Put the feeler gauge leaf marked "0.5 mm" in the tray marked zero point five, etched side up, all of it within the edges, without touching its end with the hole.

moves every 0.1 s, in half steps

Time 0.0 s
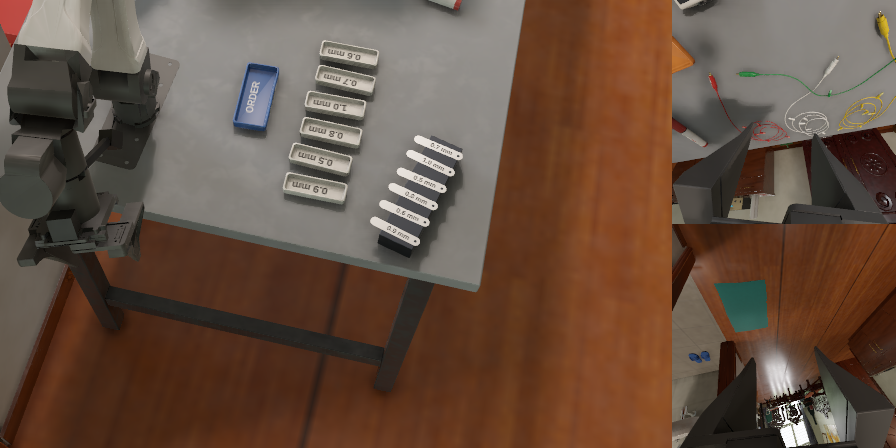C564 R443755366514585449599487506075 L550755565545588483564482575075

hold
R508502509501500501500
R523504523506498502500
R545502534506492505500
R572498542506482505500
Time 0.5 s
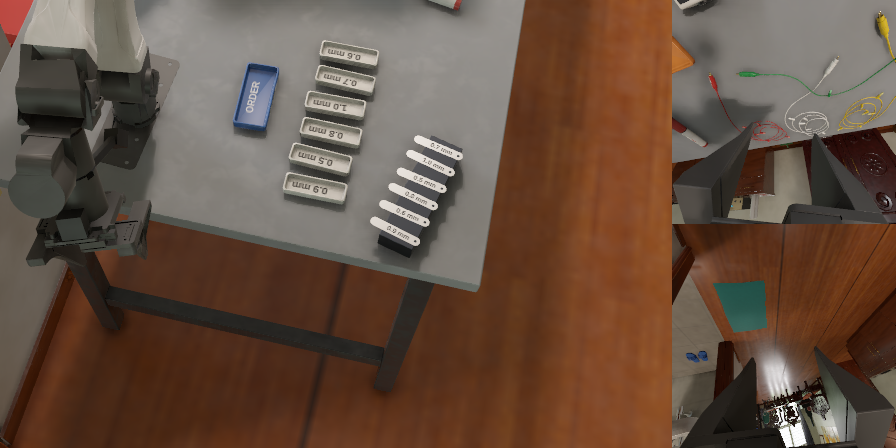C564 R447755367515585450599488509075 L550755565545588483564482575075

R596488545502474507500
R614476540496470507496
R628476536493466507500
R635480531492466506494
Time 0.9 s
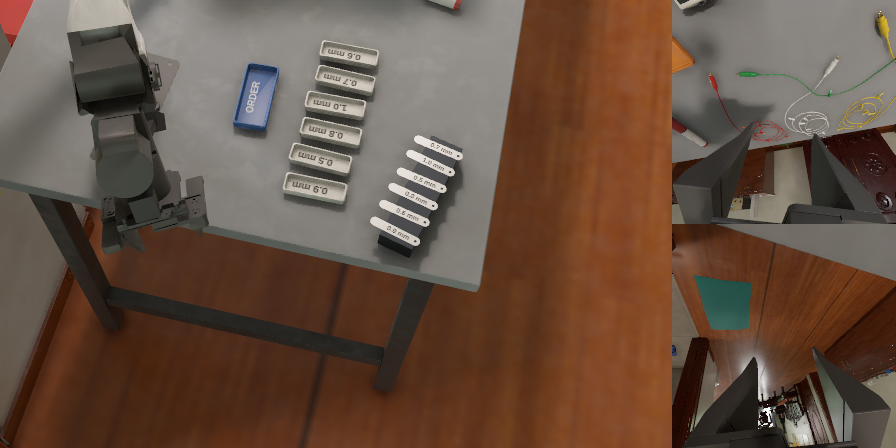C564 R466753373523585453595491530065 L550755565545588483564482575075

R639480527489466504500
R643474522484466500494
R646474522483466498500
R648476526484466497492
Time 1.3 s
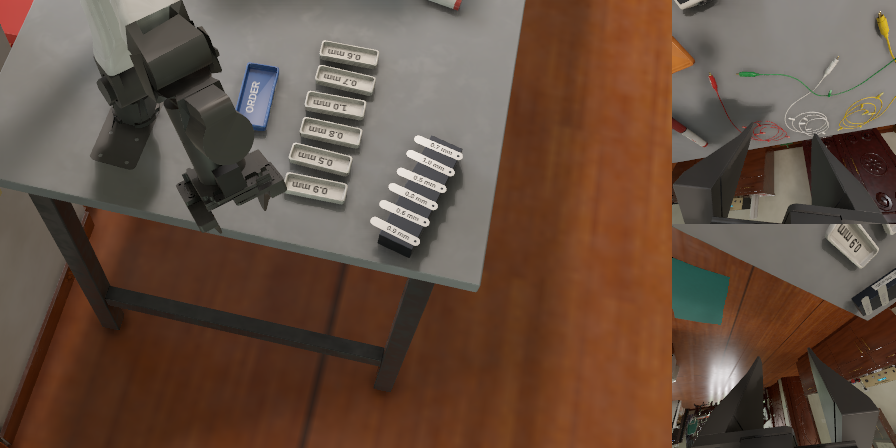C564 R487751380532584456586494551052 L550755565545588483564482575075

R648480535486466495500
R647482542487466497491
R648486550487466497500
R648488556488464495488
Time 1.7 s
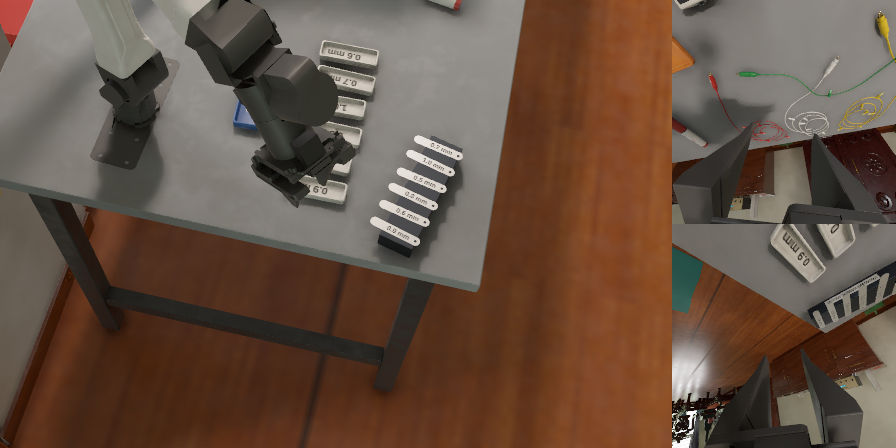C564 R508750389542582461573496568032 L550755565545588483564482575075

R645492559486462495500
R641498563486458495497
R636504564486458495500
R631510563486460495500
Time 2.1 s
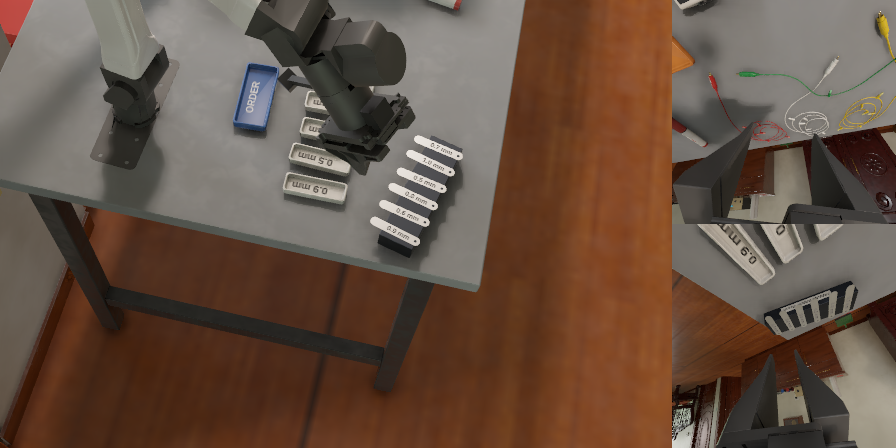C564 R528752400550581468556499583027 L550755565545588483564482575075

R614524558488466495500
R591542551490472496500
R565554538493478499500
R544556526
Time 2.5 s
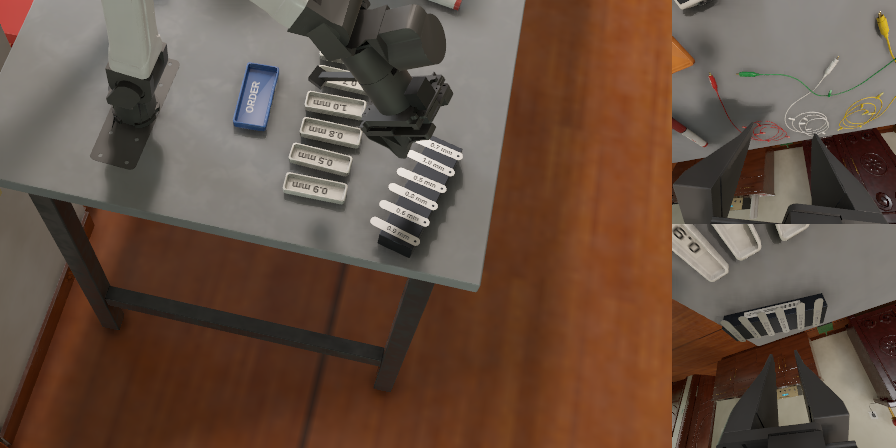C564 R540757409554580474543501590027 L550755565545588483564482575075

R526554513494492500500
R509550505497496503500
R501540501
R500528500497498503500
